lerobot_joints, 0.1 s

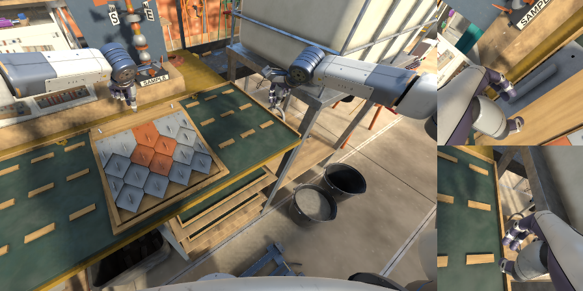R joints 95 46 -100 84 -113 57 -131, 689 -274 142, 0 0 -100, 100 -5 0, 20, tips 15 29 124, 24 64 125, 6 64 125, -10 40 66, -22 39 59. L joints 106 33 -116 77 -112 70 -104, 698 273 156, -6 11 -99, -88 -47 0, 34, tips 15 -22 124, 23 -71 125, 6 -71 125, -10 -40 66, -21 -40 59. Torso joints 730. Base. Camera 126 -7 558, 65 -5 -76, -8 -100 0
{"right_j1.pos": 94.9, "right_j2.pos": 46.5, "right_j3.pos": -99.9, "right_j4.pos": 83.6, "right_j5.pos": -112.8, "right_j6.pos": 56.9, "right_j7.pos": -131.3, "right_grip.pos": 20, "right_thumb_x.pos": 15.0, "right_thumb_y.pos": 29.4, "right_thumb_z.pos": 124.3, "right_index_x.pos": 24.1, "right_index_y.pos": 64.2, "right_index_z.pos": 125.4, "right_middle_x.pos": 6.2, "right_middle_y.pos": 63.8, "right_middle_z.pos": 124.9, "right_ring_x.pos": -10.0, "right_ring_y.pos": 40.0, "right_ring_z.pos": 65.9, "right_little_x.pos": -21.6, "right_little_y.pos": 38.9, "right_little_z.pos": 59.3, "left_j1.pos": 105.6, "left_j2.pos": 33.4, "left_j3.pos": -116.3, "left_j4.pos": 77.1, "left_j5.pos": -111.7, "left_j6.pos": 70.4, "left_j7.pos": -104.3, "left_grip.pos": 36, "left_thumb_x.pos": 15.4, "left_thumb_y.pos": -22.0, "left_thumb_z.pos": 124.4, "left_index_x.pos": 23.3, "left_index_y.pos": -71.2, "left_index_z.pos": 125.3, "left_middle_x.pos": 6.1, "left_middle_y.pos": -71.4, "left_middle_z.pos": 125.2, "left_ring_x.pos": -9.6, "left_ring_y.pos": -40.0, "left_ring_z.pos": 66.2, "left_little_x.pos": -21.2, "left_little_y.pos": -39.6, "left_little_z.pos": 59.2, "t1.pos": 730.0, "forward.pos": 0.0, "left.pos": 0.0, "turn_left.pos": 0.0}

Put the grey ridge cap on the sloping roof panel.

{"right_j1.pos": 94.9, "right_j2.pos": 46.6, "right_j3.pos": -99.9, "right_j4.pos": 83.7, "right_j5.pos": -112.8, "right_j6.pos": 56.9, "right_j7.pos": -131.3, "right_grip.pos": 21, "right_thumb_x.pos": 15.0, "right_thumb_y.pos": 29.1, "right_thumb_z.pos": 124.4, "right_index_x.pos": 24.1, "right_index_y.pos": 64.3, "right_index_z.pos": 125.4, "right_middle_x.pos": 6.1, "right_middle_y.pos": 63.9, "right_middle_z.pos": 124.8, "right_ring_x.pos": -10.2, "right_ring_y.pos": 39.9, "right_ring_z.pos": 65.1, "right_little_x.pos": -21.6, "right_little_y.pos": 39.0, "right_little_z.pos": 59.4, "left_j1.pos": 100.5, "left_j2.pos": 29.6, "left_j3.pos": -115.7, "left_j4.pos": 63.5, "left_j5.pos": -110.5, "left_j6.pos": 64.8, "left_j7.pos": -111.5, "left_grip.pos": 36, "left_thumb_x.pos": 15.3, "left_thumb_y.pos": -21.5, "left_thumb_z.pos": 124.5, "left_index_x.pos": 23.4, "left_index_y.pos": -71.4, "left_index_z.pos": 125.3, "left_middle_x.pos": 6.1, "left_middle_y.pos": -71.4, "left_middle_z.pos": 125.3, "left_ring_x.pos": -9.7, "left_ring_y.pos": -40.0, "left_ring_z.pos": 65.5, "left_little_x.pos": -21.8, "left_little_y.pos": -39.7, "left_little_z.pos": 59.2, "t1.pos": 730.0, "forward.pos": 0.0, "left.pos": 0.0, "turn_left.pos": 0.0}
